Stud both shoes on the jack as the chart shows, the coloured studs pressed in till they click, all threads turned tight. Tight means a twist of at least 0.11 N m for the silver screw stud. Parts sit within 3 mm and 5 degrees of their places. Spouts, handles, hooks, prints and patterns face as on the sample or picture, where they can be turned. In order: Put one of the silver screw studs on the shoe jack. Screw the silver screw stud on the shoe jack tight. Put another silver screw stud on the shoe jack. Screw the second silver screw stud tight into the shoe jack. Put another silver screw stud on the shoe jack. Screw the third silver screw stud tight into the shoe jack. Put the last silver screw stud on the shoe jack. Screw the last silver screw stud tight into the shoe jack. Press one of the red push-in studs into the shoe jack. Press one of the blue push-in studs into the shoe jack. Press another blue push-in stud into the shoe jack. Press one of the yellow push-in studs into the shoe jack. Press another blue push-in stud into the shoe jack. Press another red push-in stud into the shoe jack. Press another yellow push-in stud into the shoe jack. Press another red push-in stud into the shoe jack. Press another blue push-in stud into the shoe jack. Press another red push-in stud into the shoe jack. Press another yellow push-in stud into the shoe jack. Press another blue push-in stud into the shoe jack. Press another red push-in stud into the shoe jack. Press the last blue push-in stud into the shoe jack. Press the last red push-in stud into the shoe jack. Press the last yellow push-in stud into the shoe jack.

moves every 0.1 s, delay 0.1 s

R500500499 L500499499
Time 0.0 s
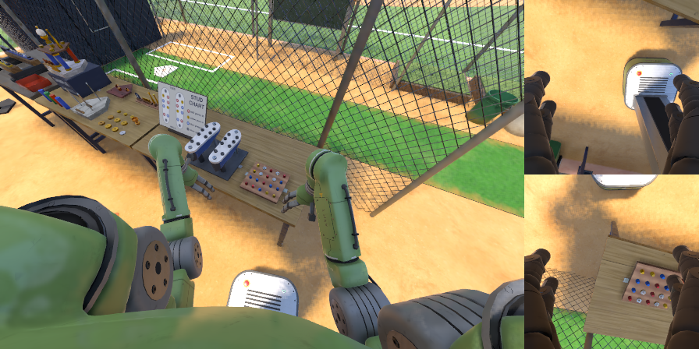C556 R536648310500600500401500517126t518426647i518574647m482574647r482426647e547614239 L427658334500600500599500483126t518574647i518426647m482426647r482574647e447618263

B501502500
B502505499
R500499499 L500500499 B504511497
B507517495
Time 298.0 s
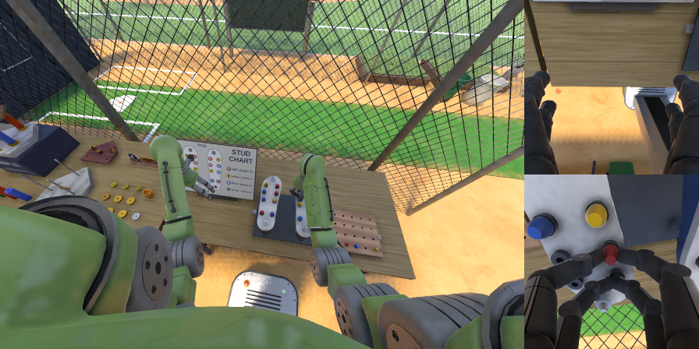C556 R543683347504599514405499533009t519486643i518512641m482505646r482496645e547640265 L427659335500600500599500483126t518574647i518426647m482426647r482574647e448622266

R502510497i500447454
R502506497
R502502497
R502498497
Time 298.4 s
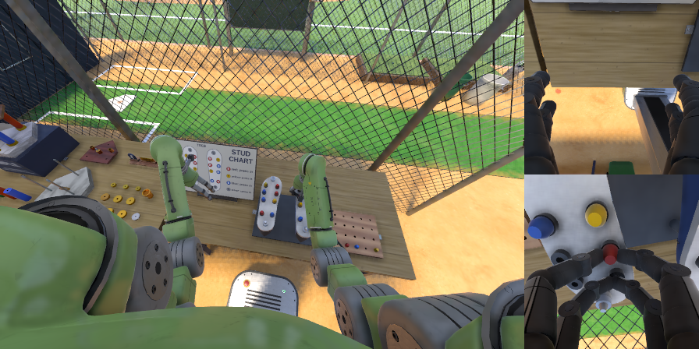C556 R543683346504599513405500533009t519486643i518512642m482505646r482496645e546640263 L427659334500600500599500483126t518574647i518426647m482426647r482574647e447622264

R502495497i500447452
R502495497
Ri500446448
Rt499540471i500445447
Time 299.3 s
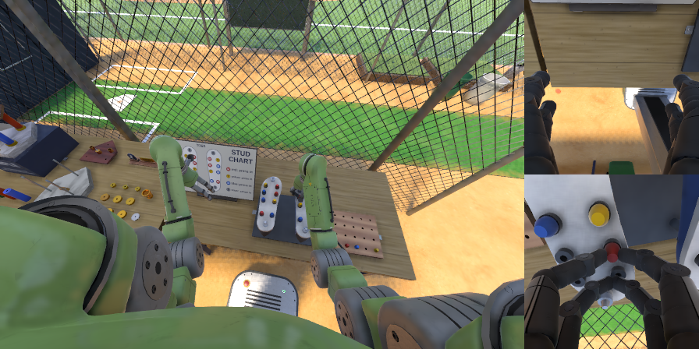C556 R543681345505599513406500533009t519489643i518514645m482506647r482496646e546640262 L427659333500600500599500483126t518574647i518426647m482426647r482574647e447622263

R501498498t500499499i500501499m500501499r500499499
R501496499t500498500i500501499m500501499r500499499
R500492499t500496500i500502499m500502499r500498499
R500485499t500498501
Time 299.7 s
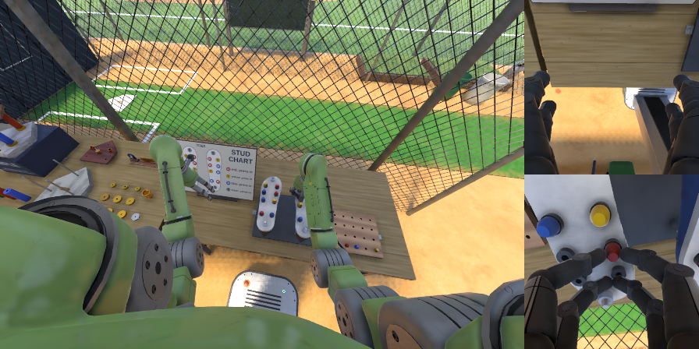C556 R543681345505599513406500533013t519487642i518516645m482508647r482493646e546640262 L427659334500600500599500483126t518574647i518426647m482426647r482574647e447622264

R502478498t500497502i500503501m500507500r500492500
R512474492t500497503i500502502m500511501r500488501
R523475484r500489501
R534484476t499498502m500506500
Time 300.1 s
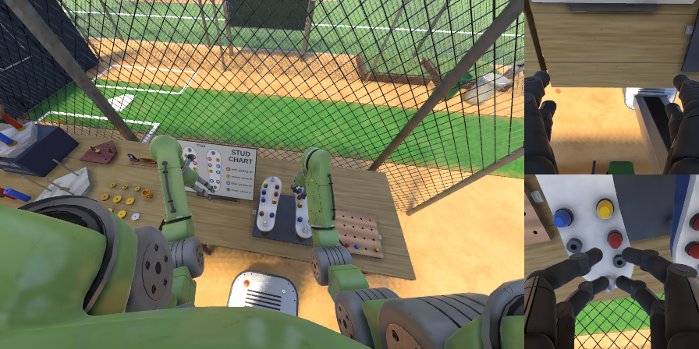C556 R545672343505599514406500533020t519483645i518519645m482514647r482487646e547638263 L427659334500600500599500483126t518574647i518426647m482426647r482574647e447622263

R542494471t499498501
R545502469
R545506469i500501500m500501500
R544511469
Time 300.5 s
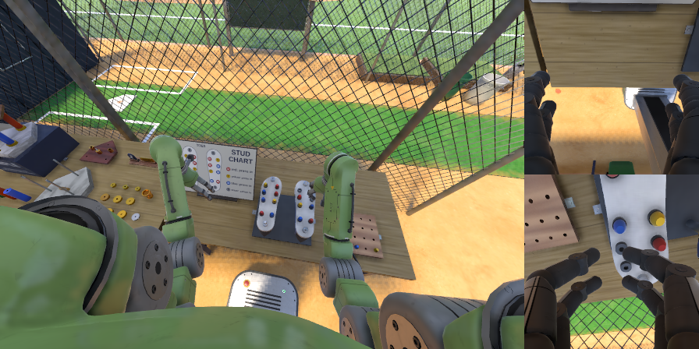C556 R561669333504599514405500533023t518480646i518520646m482520647r482480647e551639255 L427659334500600500599500483126t518574647i518426647m482426647r482574647e447622264

R543516470
R541521471
R539524472
R538528473
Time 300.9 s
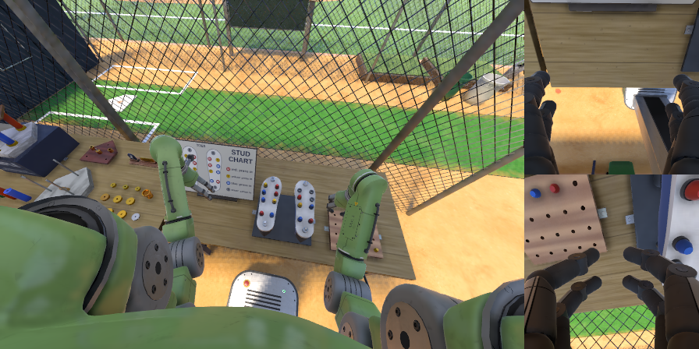C556 R582676319504599514405499533024t518480646i518521646m482520647r482480647e553643243 L427659334500600500599500483126t518574647i518426647m482426647r482574647e447622264

R537531475
R535532475
R535533475
R534533476
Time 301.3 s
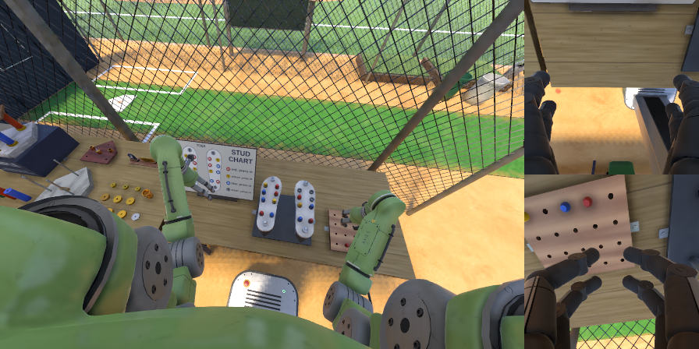C556 R597690308504599513405499533024t518480646i518521646m482520647r482480647e552645238 L427659334500600500599500483126t518574647i518426647m482426647r482574647e447622264

R533534477
R527536481
R521536485
R512531491
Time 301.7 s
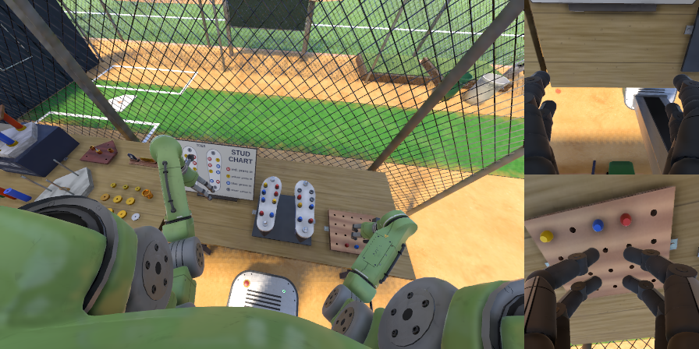C556 R610705300504599513405499533024t518480646i518521646m482520647r482480647e553646237 L427659334500600500599500483126t518574647i518426647m482426647r482574647e447622264

R505523496
R500513499
hold
hold
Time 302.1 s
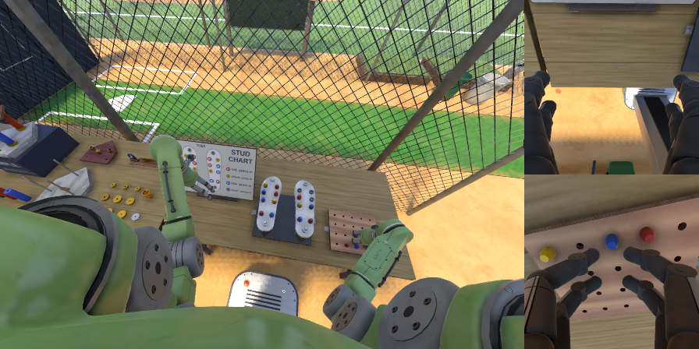C556 R612714298504599513406500533024t518480646i518521646m482520647r482480647e553647237 L427659334500600500599500483126t518574647i518426647m482426647r482574647e447622264

R500499499
R500500499
R500507499
R499513500
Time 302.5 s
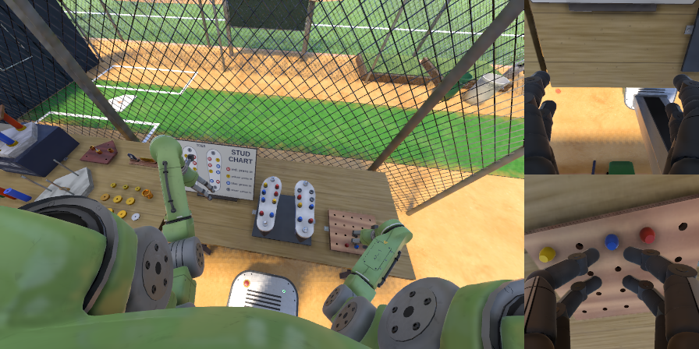C556 R612714298505599513406500533024t518480646i518521646m482520647r482480647e553647237 L427659334500600500599500483126t518574647i518426647m482426647r482574647e447622264

R500514500
R500512499
R499507499
hold
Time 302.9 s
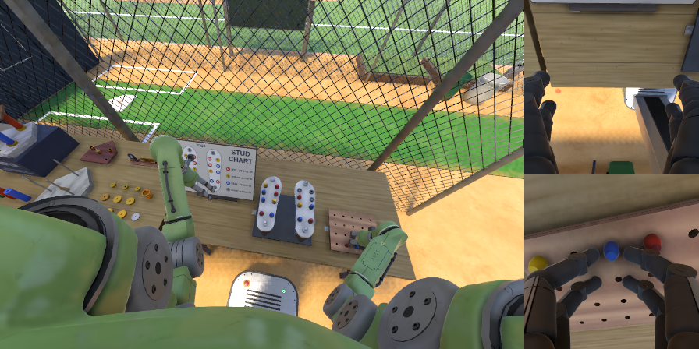C556 R612720298505599513406500533024t518480646i518521646m482520647r482480647e554647237 L427659334500600500599500483126t518574647i518426647m482426647r482574647e447622264

hold
Rt500502500i500498500m500497500r500503500
Rt500505500i500496500m500495500r500505500
R500500499i500496500m500495500r500505500
Rt500505500i500496500m500495500r500505500
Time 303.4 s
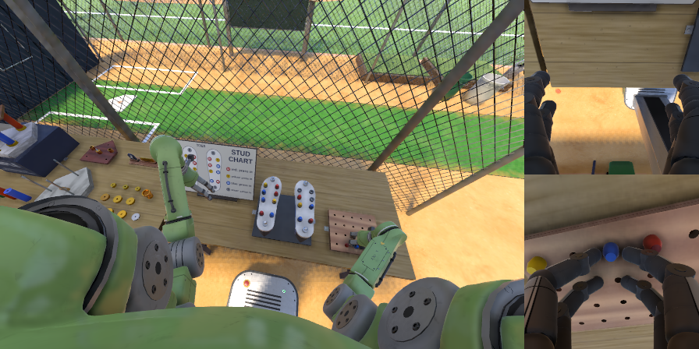C556 R612720298505599513406500533017t518484646i518518646m482516647r482484647e554647238 L427659334500600500599500483126t518574647i518426647m482426647r482574647e447622264

Rt500505500i500496500m500495500r500505500
Rt500505500i500496500m500495500r500505500
Rt500499500i500501500m500495500r500505500
Rm500495500r500505500
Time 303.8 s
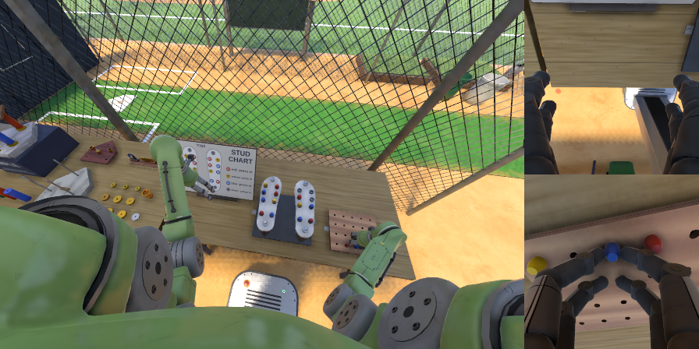C556 R612720298505599513406500533014t518486647i518517647m482511647r482489647e554647238 L427659334500600500599500483126t518574647i518426647m482426647r482574647e447622264

Rm500495500r500505500
Rm500495500r500505500
Rt500504499i500495499m500496498r500504498
Rt500506498i500492498m500495497r500505497
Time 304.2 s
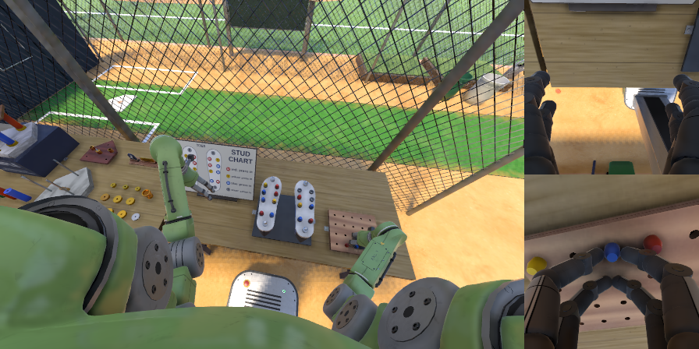C556 R612720298505599513406500533015t518485647i518517647m482507647r482493647e554647237 L427659334500600500599500483126t518574647i518426647m482426647r482574647e447622264

Rm500495497r500505497
hold
hold
R500491499
R500481500
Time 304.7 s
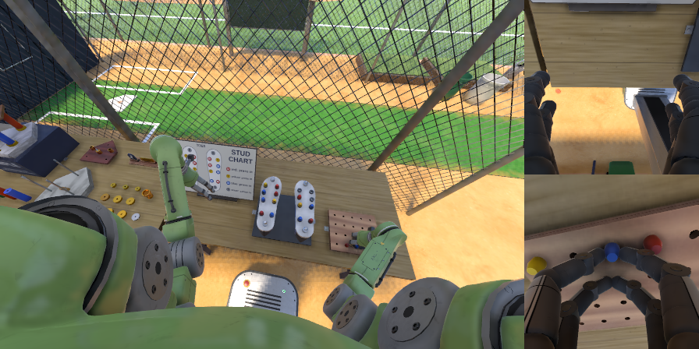C556 R612720298505599513406500533012t518487646i518516647m482506646r482494646e554647238 L427659334500600500599500483126t518574647i518426647m482426647r482574647e447622264

R497469501
R493461504
R485456512
R476457519
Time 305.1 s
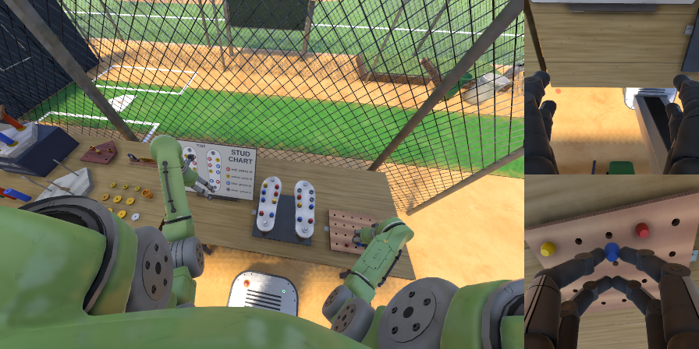C556 R611708299505599514406500533012t518487646i518516647m482506646r482494646e553646237 L427659334500600500599500483126t518574647i518426647m482426647r482574647e447622264

R470461524
R466464527
R465466528
R465466528
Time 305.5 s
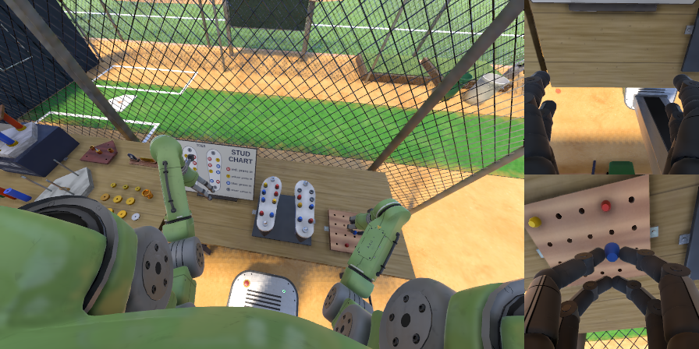C556 R599691309505599513406501533012t518487646i518516647m482506646r482494646e553645239 L427659334500600500599500483126t518574647i518426647m482426647r482574647e447622264

R464467528
R463468528
R463471530
R462474531
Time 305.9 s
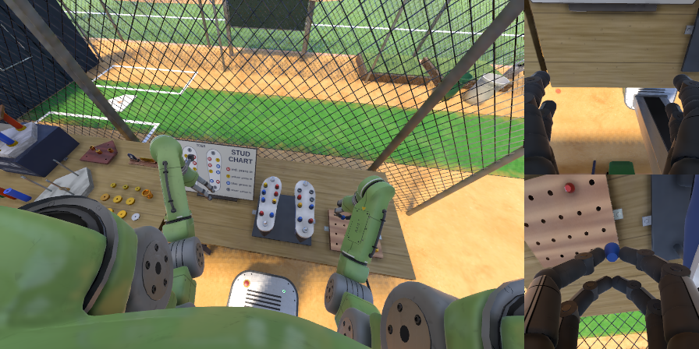C556 R584677321506599513406501533012t518487646i518515647m482506646r482494646e554642246 L427659334500600500599500483126t518574647i518426647m482426647r482574647e447622264

R460480532
R459488532
R462498530
R467508526
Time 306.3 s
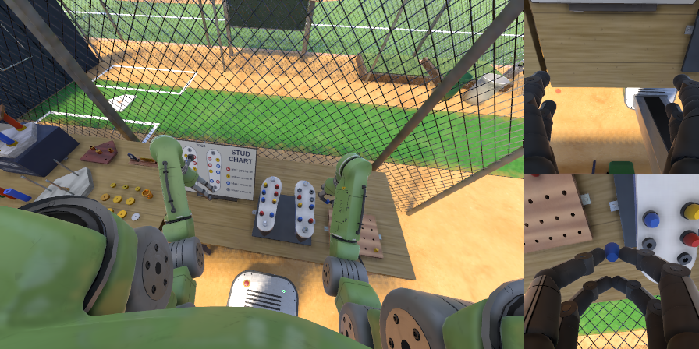C556 R567669335505599513406501533012t518487646i518515647m482506646r482494646e552639257 L427659334500600500599500483126t518574647i518426647m482426647r482574647e447622264

R479516516
R491519506
R499513500
hold
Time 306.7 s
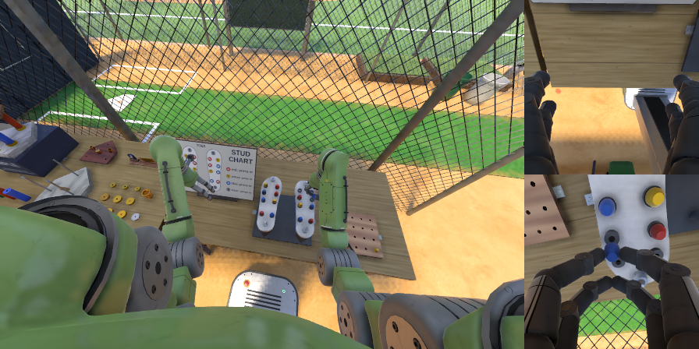C556 R557676342505599513406501533012t518487646i518515647m482506646r482494646e550639262 L427659334500600500599500483126t518574647i518426647m482426647r482574647e447622263

R501500499
hold
R500500499
R501503499
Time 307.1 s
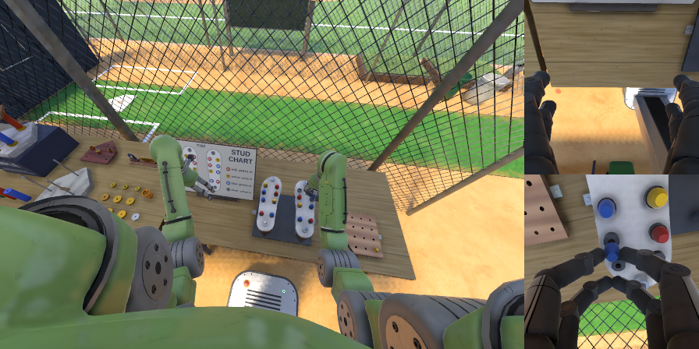C556 R557676343505599513406500533012t518487646i518515647m482506646r482494646e550639262 L427659334500600500599500483126t518574647i518426647m482426647r482574647e447622264

R501507498
R501508498
R501506499
R500505499
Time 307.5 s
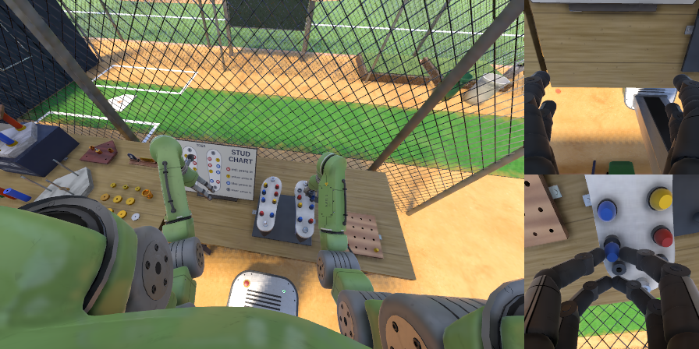C556 R557679343505599513406500533012t518487646i518515647m482506646r482494646e550640261 L427659334500600500599500483126t518574647i518426647m482426647r482574647e447622263

R500505499
R500503499
R500501499
hold
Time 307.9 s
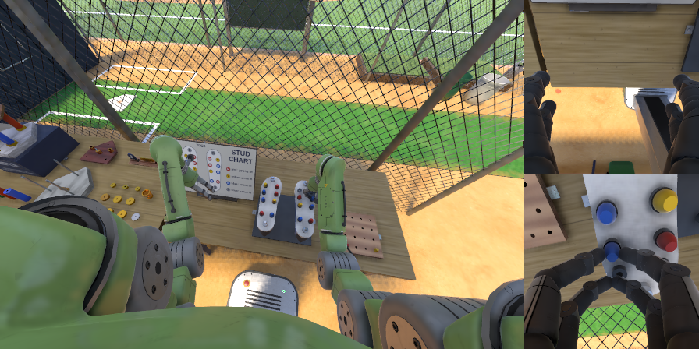C556 R557681343505599513406500533012t518487646i518515647m482506646r482494646e550641260 L427659334500600500599500483126t518574647i518426647m482426647r482574647e447622264

hold
R501503499t500516494i500477490m500479489r500520489
R501506499t500531481i500457471m500460469r500540469
R500509499t500543466i500445447m500449444r500551444
R500512498t501543464i500444444m500449441r500551441
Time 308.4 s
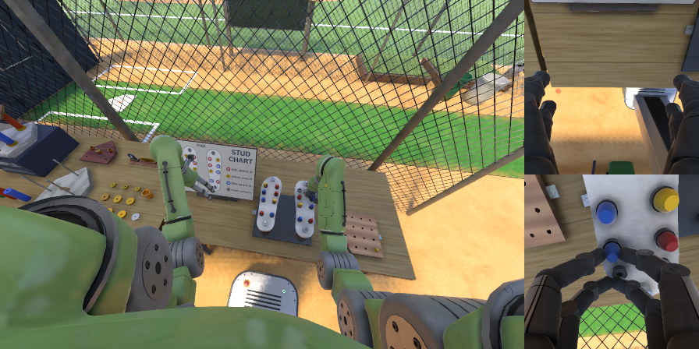C556 R557681343505599514406500533010t518488646i518514646m482505645r482495645e550641261 L427659334500600500599500483126t518574647i518426647m482426647r482574647e447622264

R500515498i500445445
R500517498i500445447m500450443r500550443
R500520498t500542467
R500521497499500500500i500446449
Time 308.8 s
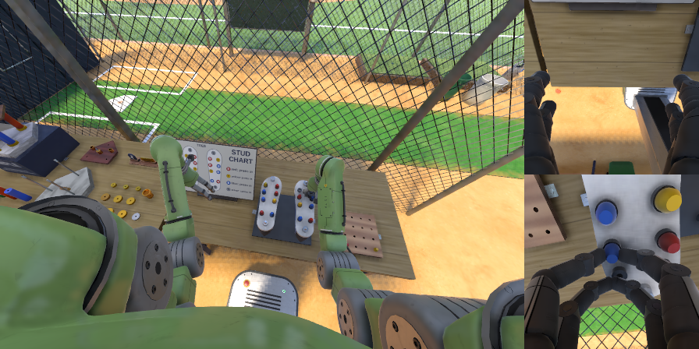C556 R558683344505599514405500533009t519487643i518513643m482504644r482496644e551641262 L427659334500600500599500483126t518574647i518426647m482426647r482574647e447622265

R501521497i500447452
R502520497
R502515497i500448455
R502510497
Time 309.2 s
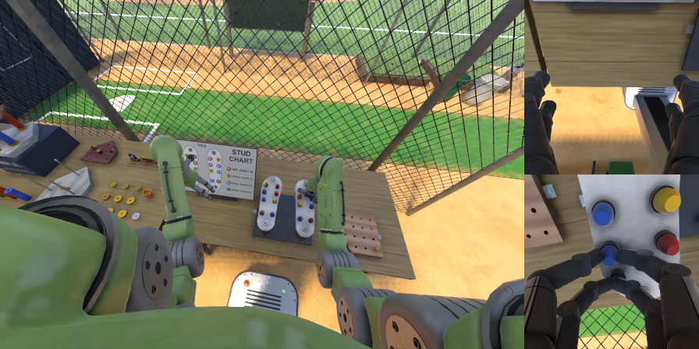C556 R558683345505599513405500533009t519486643i518511641m482504644r482496644e551641263 L427659334500600500599500483126t518574647i518426647m482426647r482574647e448622265

R502506497
R502502497
R502498497
R502494497i500448453
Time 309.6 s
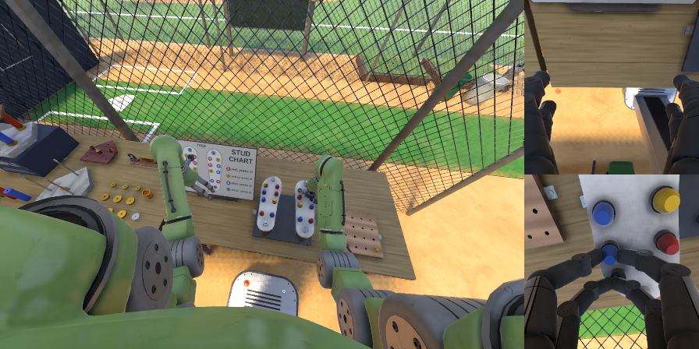C556 R557683343505599512405500533009t519486643i518511642m482504644r482496644e550641261 L427659334500600500599500483126t518574647i518426647m482426647r482574647e447622264

hold
hold
hold
Rt500545466i500448451
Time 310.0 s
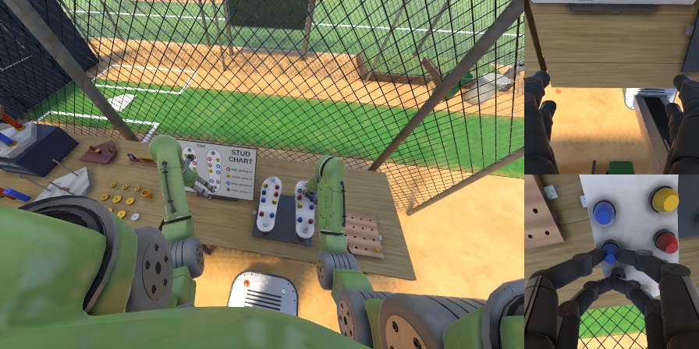C556 R557682342504599513405500533009t519486644i518512643m482504644r482496644e550641259 L427659333500600500599500483126t518574647i518426647m482426647r482574647e447621263

Rt500536477i500455466m500456460r500544460
Rt500514494i500482492m500481490r500519490
Rt500499500i500499500m500500501r500500501
Rt500498500i500500499m500501500r500499500
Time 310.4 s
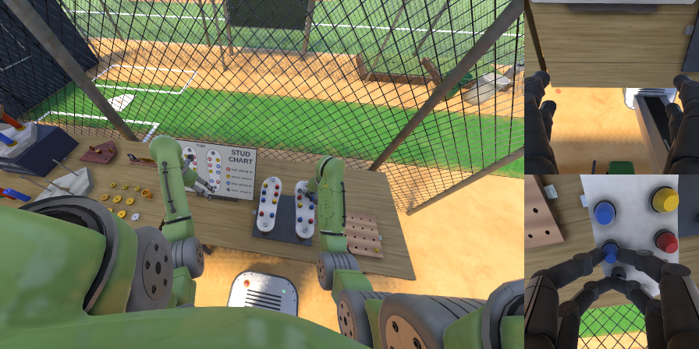C556 R557682342504599513405500533011t519486645i518514644m482506646r482495646e550641260 L427659333500600500599500483126t518574647i518426647m482426647r482574647e447622263

R501497498t500498499i500500499m500501499r500499499
R501496499t500497500i500500499m500501499r500499499
R501492499i500501499m500501499r500499499
R501484499t500499500
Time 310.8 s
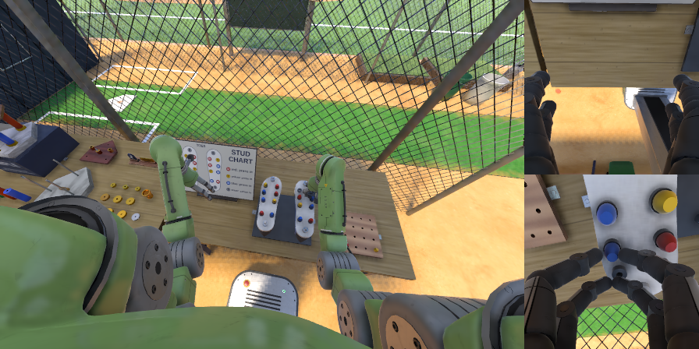C556 R557680343505599513405500533016t519483644i518515643m482508645r482492645e550640261 L427659334500600500599500483126t518574647i518426647m482426647r482574647e447622264

R502478497t500501500i500502500m500504500r500496500
R510474489t500500501i500503502m500511501r500489501
R521476479t500498502i500503503
R531487469i500503503m500508501r500491501
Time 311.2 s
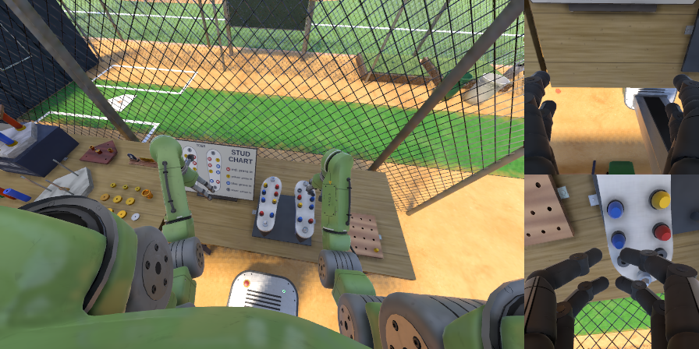C556 R560671340505599513405500532018t519483645i518517644m482514645r482486645e551639261 L427659334500600500599500483126t518574647i518426647m482426647r482574647e447622263

R537501463t500498501m500504501
R538514462i500501501
R537523464
R534530466m500501500
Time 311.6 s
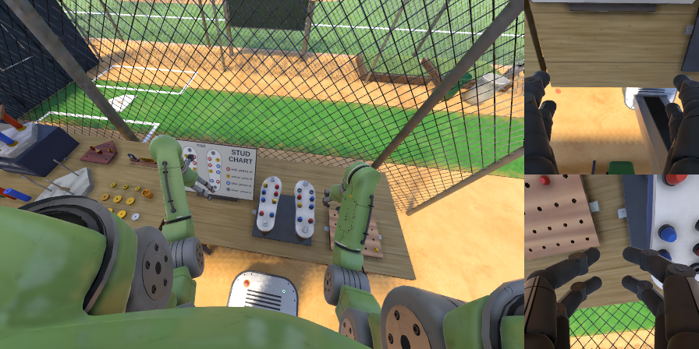C556 R575673325504599514405500532023t519480646i518520647m482519646r482480646e553641251 L427659334500600500599500483126t518574647i518426647m482426647r482574647e447622264

R531533468
R529536470
R528537471
R528538471
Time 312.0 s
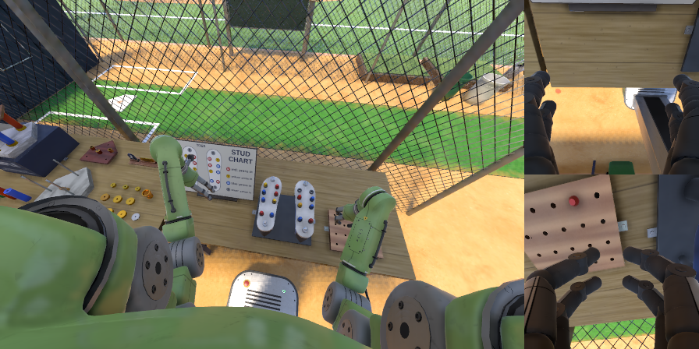C556 R589688312504599513405500532023t519480646i518520647m482520646r482480646e552645239 L427659334500600500599500483126t518574647i518426647m482426647r482574647e447622264

R527539472
R522540477
R516540483
R509534490
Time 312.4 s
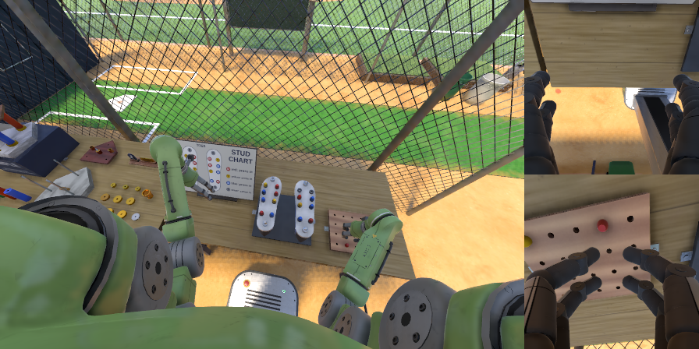C556 R600707301504599513405499532023t519480646i518520647m482520646r482480646e549647233 L427659334500600500599500483126t518574647i518426647m482426647r482574647e447622264

R504524495
R501513497
hold
hold
